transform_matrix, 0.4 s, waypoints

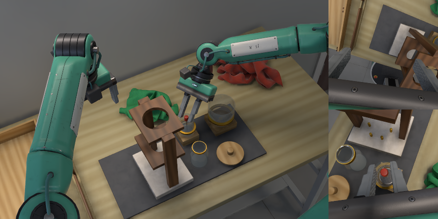R 652 -25 127, -22 60 -77, 94 34 0, 24. L 673 244 356, 0 0 -100, 0 -100 0, 110. Camera 20 429 1179, 52 -31 -79, -58 -81 -6
right matrix: -0.265 0.940 -0.217 0.652 0.719 0.342 0.604 -0.025 0.642 0.004 -0.767 0.127; gripper: 0.024
left matrix: 1.000 0.001 -0.002 0.673 0.001 -1.000 0.000 0.244 -0.002 0.000 -1.000 0.356; gripper: 0.110

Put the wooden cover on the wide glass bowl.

right matrix: -0.265 0.940 -0.216 0.654 0.719 0.342 0.605 -0.028 0.642 0.005 -0.767 0.135; gripper: 0.025
left matrix: 1.000 0.001 -0.001 0.673 0.001 -1.000 0.000 0.244 -0.001 0.000 -1.000 0.356
